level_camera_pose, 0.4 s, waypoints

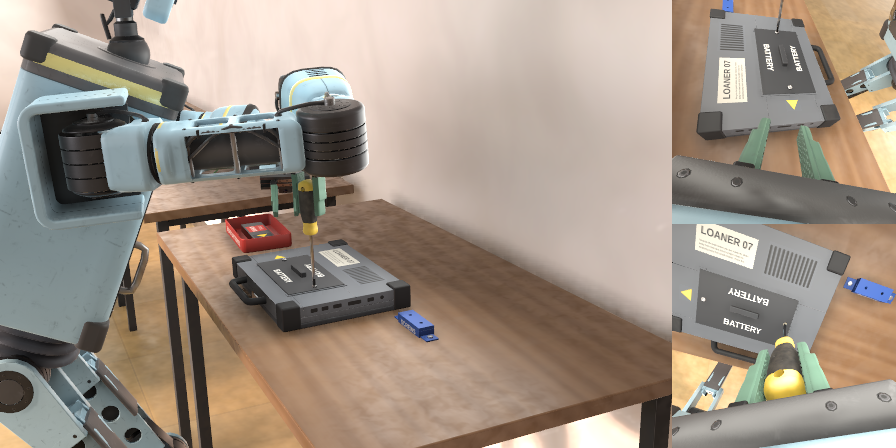R -64 384 1444, 2 100 3, 80 0 -61, 32. L -131 464 1731, 3 65 -76, -100 -2 -6, 33. Base. Camera 584, -1 28 96, 100 5 0
R484596611502600503580500439032 L467616683503565424400498494033 B500500500

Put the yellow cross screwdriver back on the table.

R484593611502600503573501432000 L471612679495565424411462474052
